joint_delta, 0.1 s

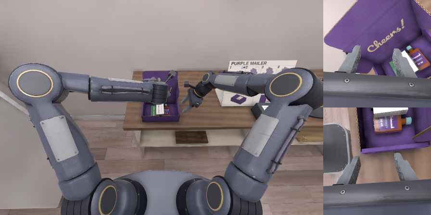R joints 11 40 14 89 -2 52 -89, 520 -134 916, 0 46 -89, 100 0 0, 61. L joints 1 41 50 108 -105 65 51, 546 14 1046, 79 1 -61, -43 -70 -57, 57. Torso joints 505. Base. Head 0 52. Camera 48 -1 1511, 61 0 -79, 0 -100 0

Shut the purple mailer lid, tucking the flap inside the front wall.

R502505503491500508492500 L494489504484492503408497 B500500500 E500500
